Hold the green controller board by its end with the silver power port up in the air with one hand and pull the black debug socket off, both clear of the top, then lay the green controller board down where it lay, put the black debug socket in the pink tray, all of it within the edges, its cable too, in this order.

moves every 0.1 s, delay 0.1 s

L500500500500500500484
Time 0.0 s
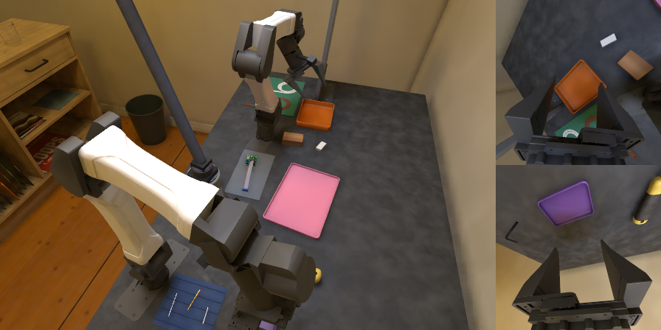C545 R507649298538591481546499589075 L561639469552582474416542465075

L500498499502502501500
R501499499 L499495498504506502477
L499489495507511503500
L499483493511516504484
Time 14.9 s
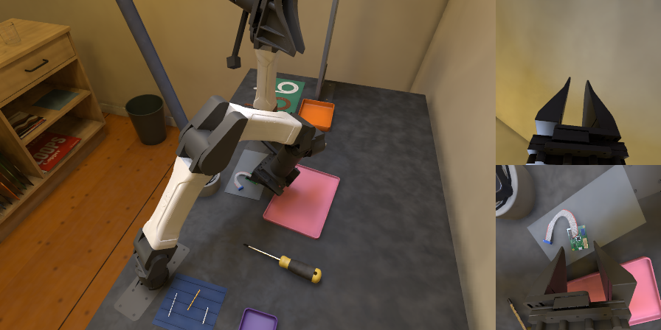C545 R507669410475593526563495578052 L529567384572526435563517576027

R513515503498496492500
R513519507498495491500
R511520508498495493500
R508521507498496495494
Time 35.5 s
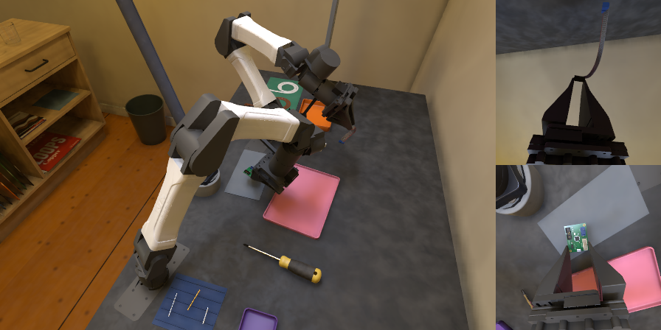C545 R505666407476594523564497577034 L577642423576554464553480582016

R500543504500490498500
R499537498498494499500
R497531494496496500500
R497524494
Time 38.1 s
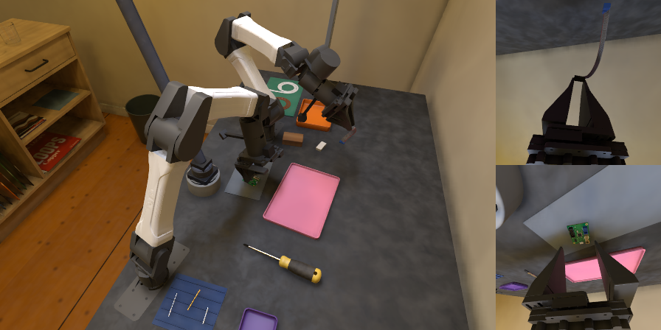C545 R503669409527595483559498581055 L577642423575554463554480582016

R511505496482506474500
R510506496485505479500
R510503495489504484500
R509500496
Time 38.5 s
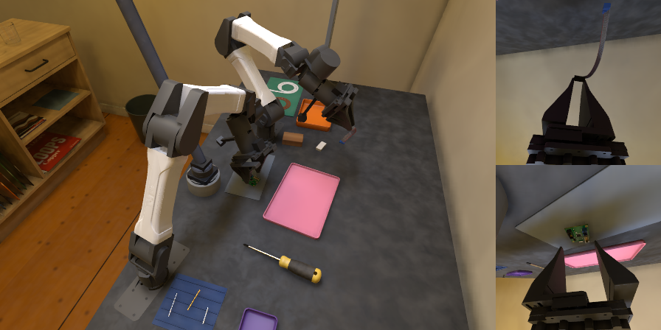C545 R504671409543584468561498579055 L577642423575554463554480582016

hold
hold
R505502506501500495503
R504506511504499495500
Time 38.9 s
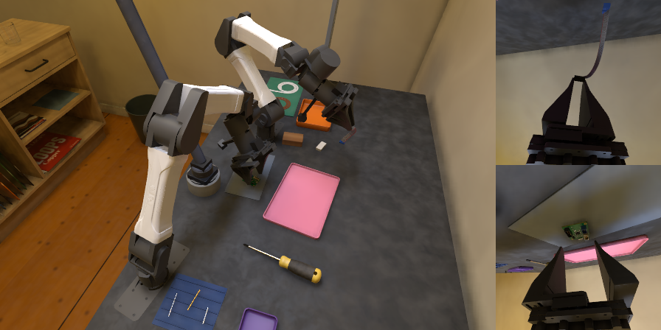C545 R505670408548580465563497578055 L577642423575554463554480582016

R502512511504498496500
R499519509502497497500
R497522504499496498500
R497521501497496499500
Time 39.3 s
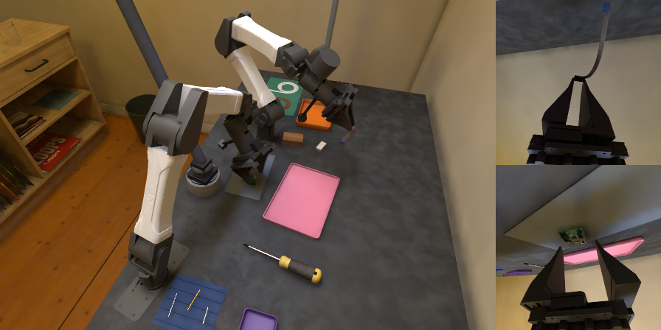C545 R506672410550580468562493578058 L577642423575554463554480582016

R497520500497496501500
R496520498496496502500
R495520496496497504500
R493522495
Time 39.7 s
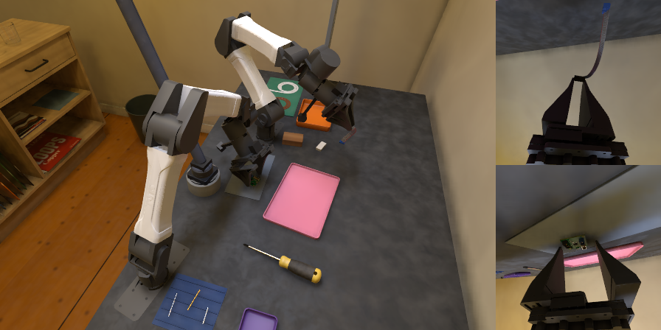C545 R505674410551580469560493580058 L577642423575554463554480582016

R493522494
R493522494497499504500
hold
R493522494497500505500
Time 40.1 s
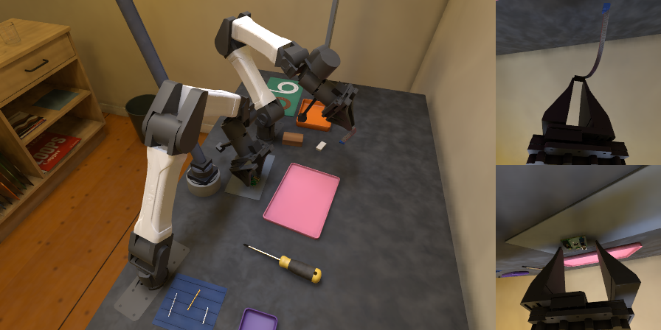C545 R505674410551580469559494581058 L577642423575554463554480582016

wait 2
R493522495497500505460
R493521495497500505460
R493521496498500505460
R493521495498501505466
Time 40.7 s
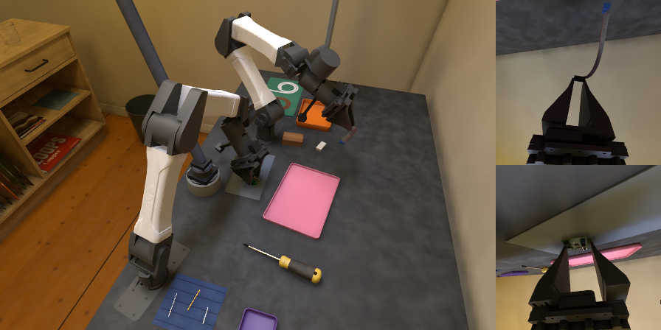C545 R505674410551580469558494581034 L577642423575554463554480582016

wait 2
R500500498500499501500
R507481501502497498500
R518471506504494496500
R528463513506489494500
R536459519508482494500
R541458524509476495500
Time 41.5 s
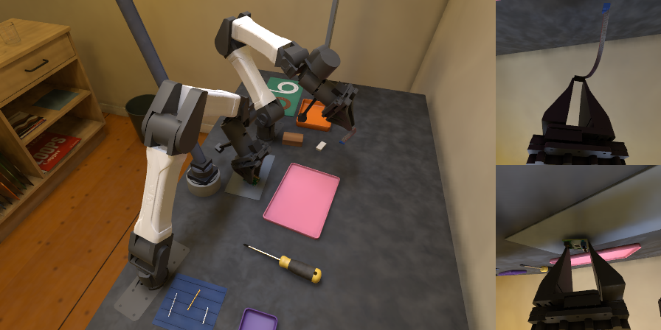C545 R506673409552579469557495582033 L577642423575554463554480582016

R539468522506470497500
R534481517502467498500
R529488515499464499500
R526492515499463498500
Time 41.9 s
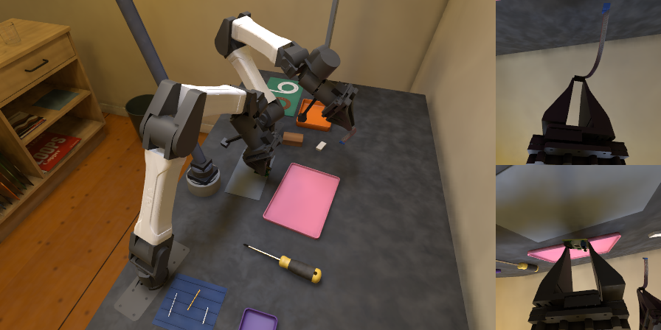C545 R515666413558579482542490590033 L577642423575554463554480582016

R521493515499462498500
R517492516500462497500
R514490519501462496500
R511488521502461495500
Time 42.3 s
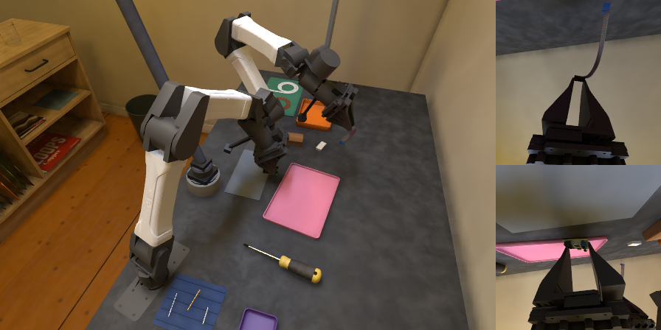C545 R521666415561579496516493599033 L577642423575554463554480582016

R509488522502461495500
R506487522502462495500
R503487521502462495500
R500488520502463495500
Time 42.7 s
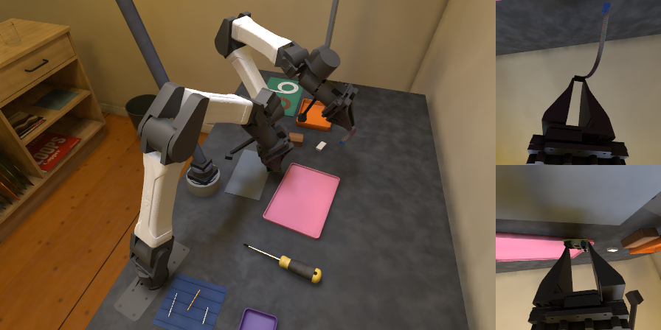C545 R523666419561578513487494599033 L577642423575554463554480582016

R497489519502463495500
R494490519501463495500
R493491518502463495500
R490493518502463495500
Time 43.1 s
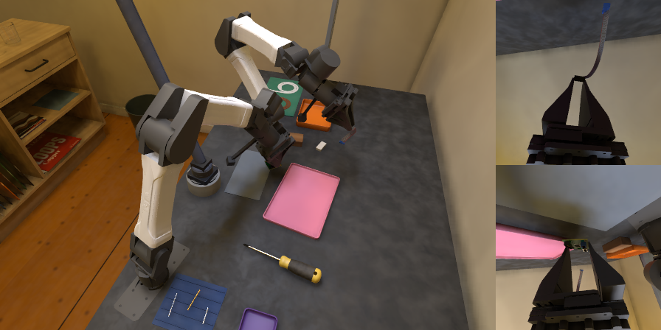C545 R522666423556577530459495591033 L577642423575554463554480582016

R487494519502463495500
R483495520502462495500
R478495521502462495500
R474495521502462495500
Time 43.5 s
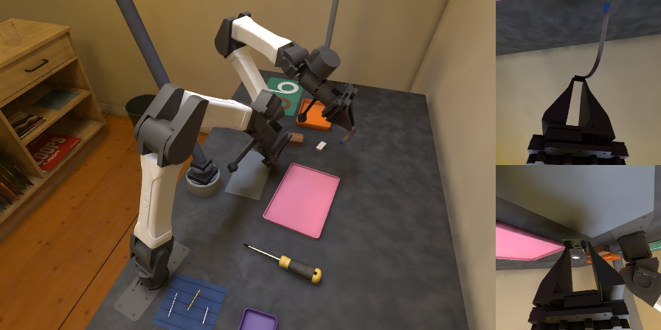C545 R519667426547577544435496576033 L577642423575554463554480582016

R471498520502462495500
R469503517501461497500
R463512511498462499500
R459521505496463502500
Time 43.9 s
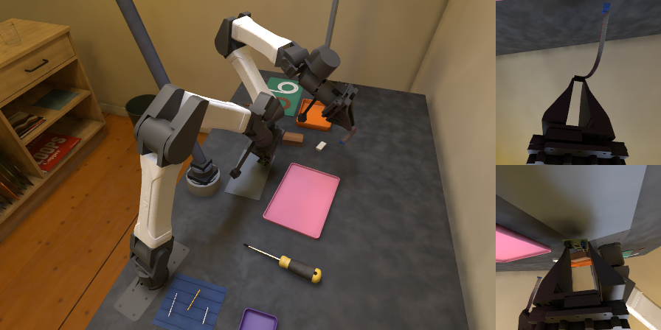C545 R513668430534576555416498555033 L577642423575554463554480582016

R461523503496464502500
R464523504496465502500
R473519508499470500500
R482518510500477499500
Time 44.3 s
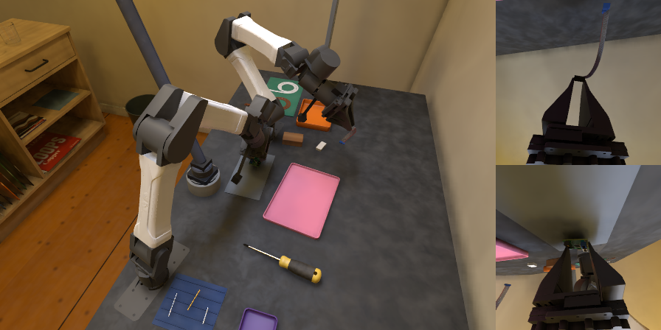C545 R506671432518577561405499530033 L577642423575554463554480582016

R487522506499484500500
R489524502498490501500
R491522501497494501500
R491522499497496502500
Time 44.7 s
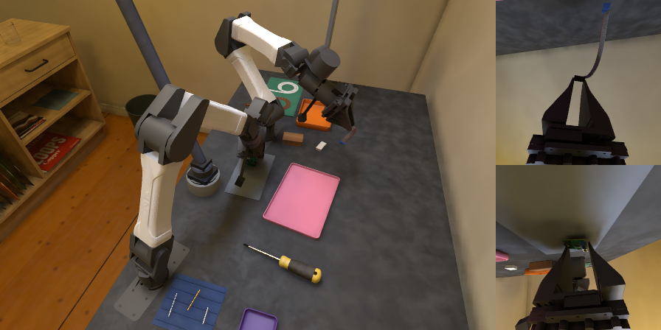C545 R502673434509577563401500514033 L577642423575554463554480582016

hold
hold
R496510500499499501517 L501500500
R500500501501500500500 L500499500499502498500
R500498501501500500500
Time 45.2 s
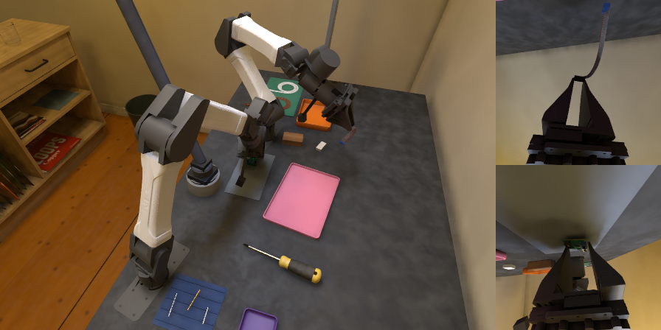C545 R502673434509577564401501513038 L577642423575554463554480582016

R498496501
R499487502502499500500
R500477502
R501468499503499499500
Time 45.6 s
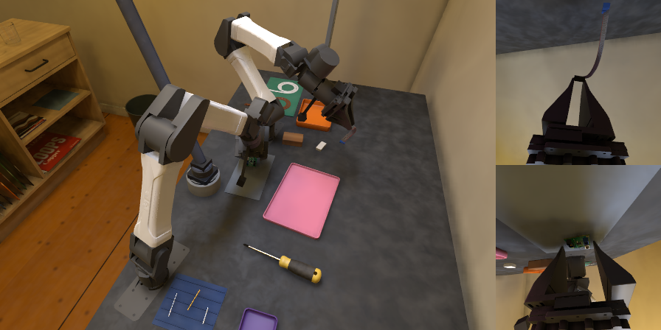C545 R503673434510576564401502514050 L577641423576553462555480581016

R502460492502498499500
R501458477501497500500
R500459460498497501500
R502461445496497501500
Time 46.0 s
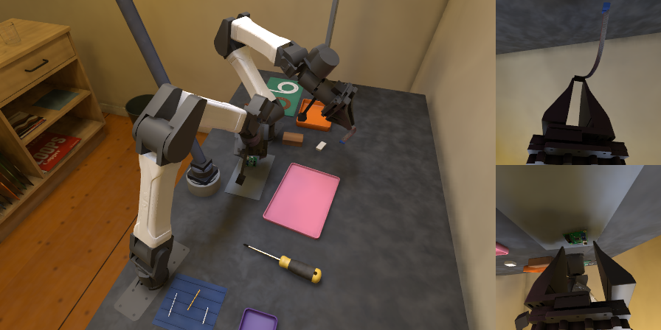C545 R503669433510577563401501514050 L577641423575553461555480581016

R502463434494498501500 L500502500500500500500
R498466427493497502500 L495503495501499503500
R493470422492496503500 L488503488503498507500
R488473420 L476503477504497512500
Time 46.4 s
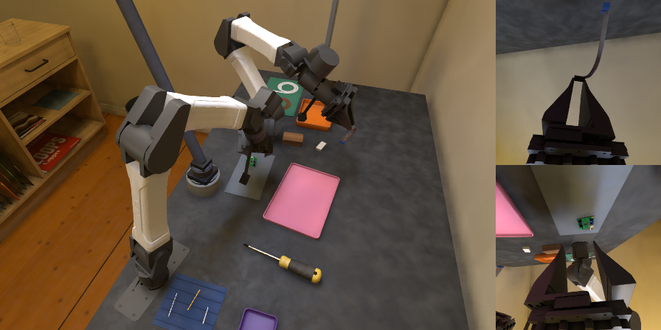C545 R507657420512577563401503515050 L577641423575553461555480581016

R485476419493495504500 L465502467504497515500
R481479418493495504500 L454497459503495517500
R478482419494494504500 L447495456502494518500
R474487419495494505500 L443498455503492520500
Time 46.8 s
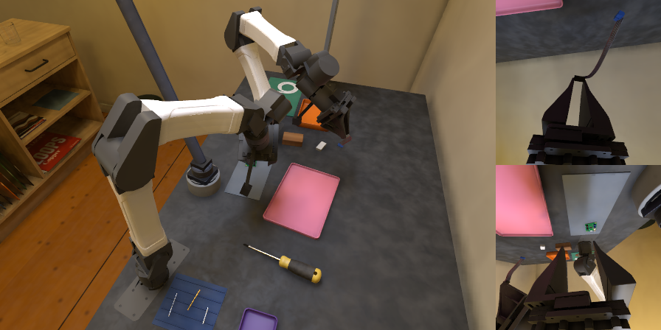C545 R508649401512579560401504515050 L570642414568561460560483578016

R471492419 L442501455504491521500
R470499419 L443504457504492522500
R470505420499494506500 L445508459504493522500
R474512424502494505500 L453519466502493519500
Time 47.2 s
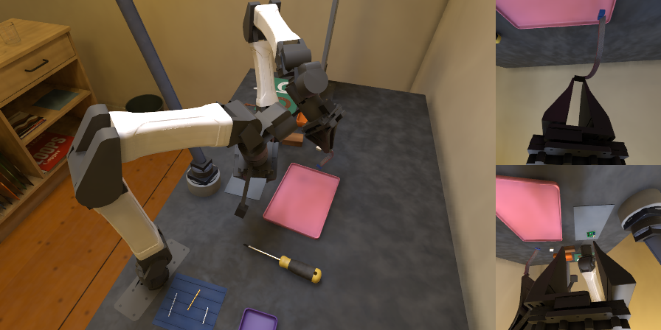C545 R505644380512581557401504515050 L555641399557573462563491577016

R480519430505494504500 L462530473501494515500
R490528438508494503500 L471538478501494510500
R500534448510494501500 L479541480500495505500
R508532460510494498500 L482545478500495502500
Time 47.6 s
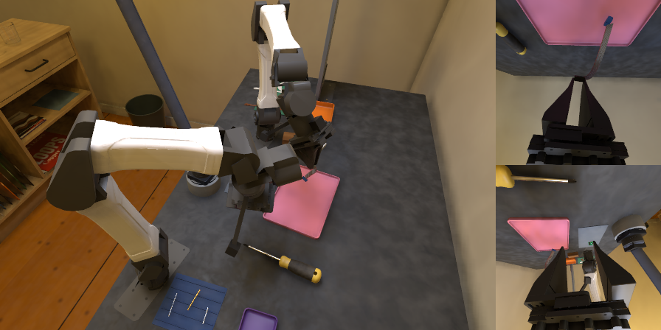C545 R502648358510582557402500518050 L544646390548580465561498579016

R513529472509494497500 L483548476499496500500
R511521484508494496500 L484548474
L485546474
L487546477
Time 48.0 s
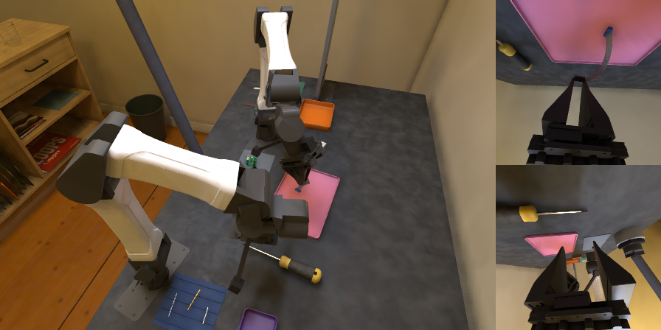C545 R504656346509578561402498517050 L539658386546583468560497580016

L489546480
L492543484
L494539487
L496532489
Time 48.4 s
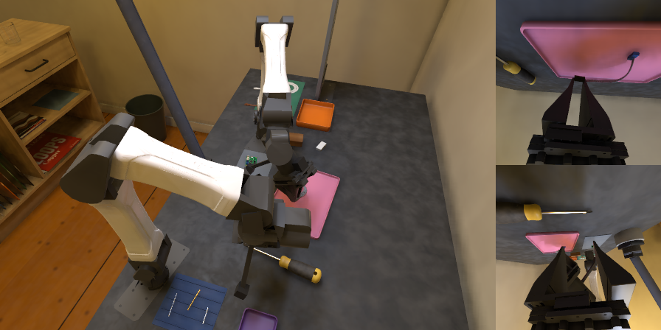C545 R506656346510577564401501514050 L535669381547583469559497580016

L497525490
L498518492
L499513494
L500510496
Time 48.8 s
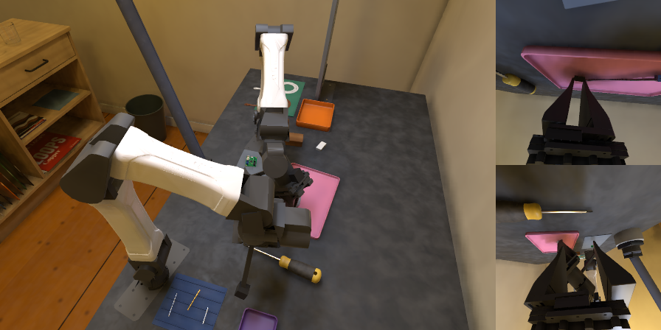C545 R506656346510576564401502514050 L534676379547582468559498581016

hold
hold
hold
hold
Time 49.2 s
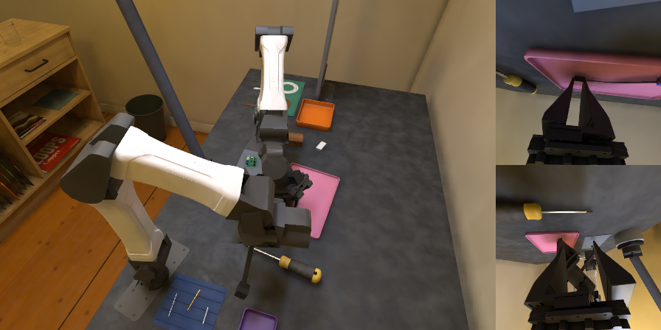C545 R506656346510576564401502514050 L534677378547581466558500581016

hold
L499509503501499499500
L499511505
L499513505
L499514505
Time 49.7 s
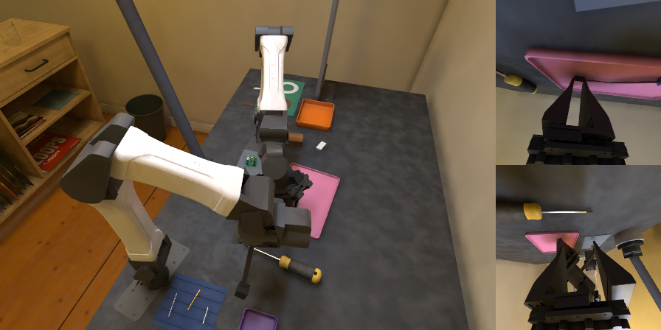C545 R506656346510576564401502514050 L534677378548581466558500581016

hold
L498514506502499500514
L498514506
hold
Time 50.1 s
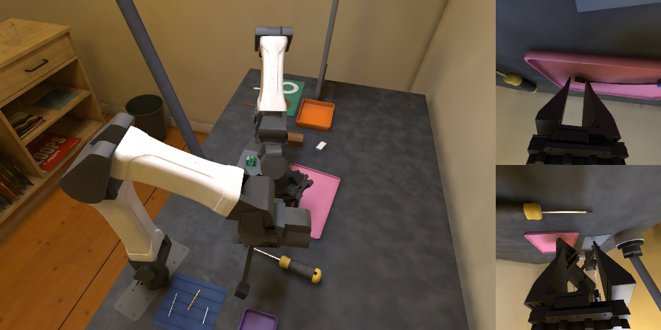C545 R506656346510576564401502514050 L534678378549580465558500581030

hold
hold
hold
L498510505
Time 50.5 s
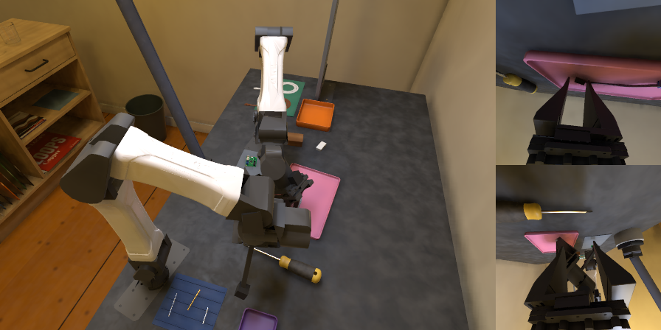C545 R506656346510576564401502514050 L534678378549580465558500581030

L498497502501499501500
L498484499499499501500
L497476499
L496470501
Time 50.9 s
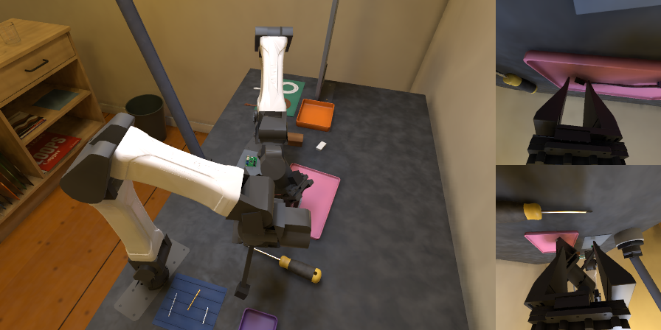C545 R506656346510576564401502514050 L534678378549580466558500581030

L492461502
L488455503
L483452508
L481450513
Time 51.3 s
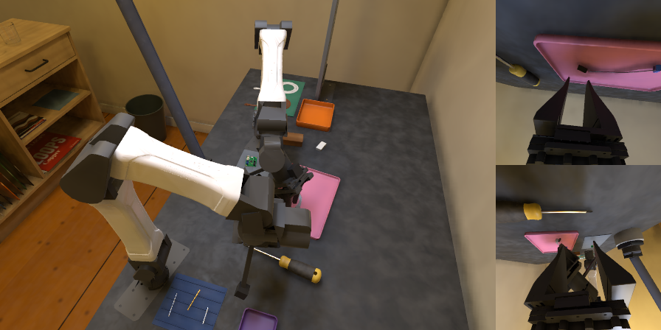C545 R506656346510576564401502514050 L533670378548580465558501581030

L483454515500499500500
L487461516
L492472514
L497482512
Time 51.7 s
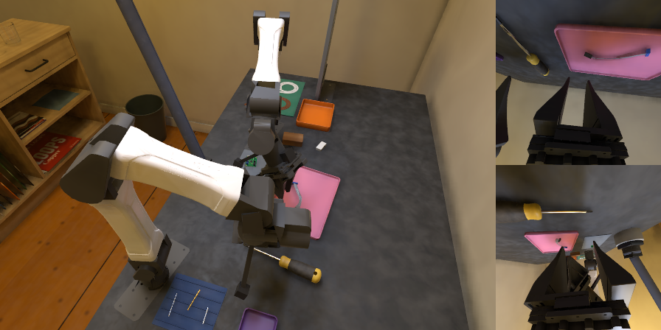C545 R506656346510576564401502514050 L528659380547580463559503580030

hold
hold
hold
hold
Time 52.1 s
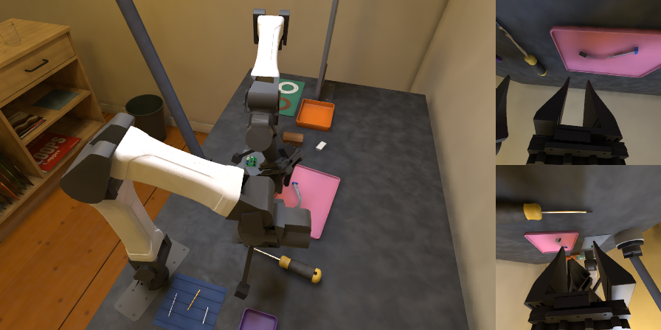C545 R506656346510576564401502514050 L527658383547581466559500581030

hold
L500489497
hold
hold
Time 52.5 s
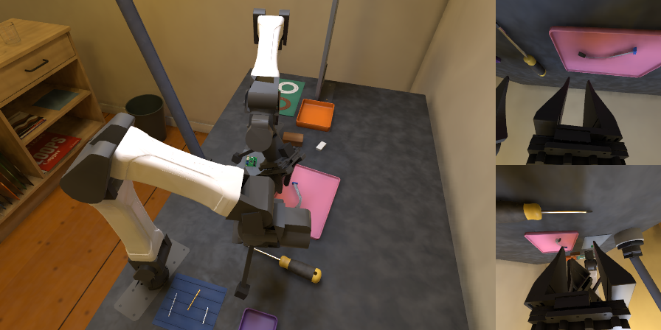C545 R506656346510576564401502514050 L527658383547581466559499581030

hold
hold
hold
hold
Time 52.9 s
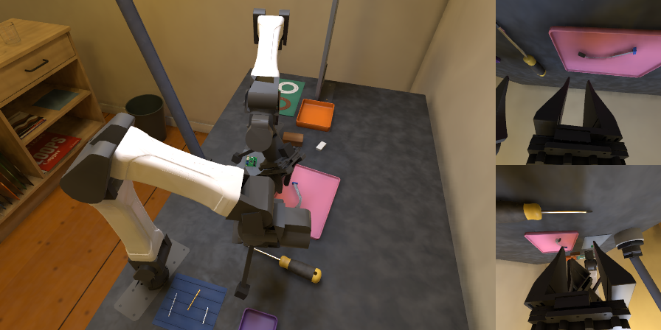C545 R506656346510576564401502514050 L527658383547581466558499581030

done
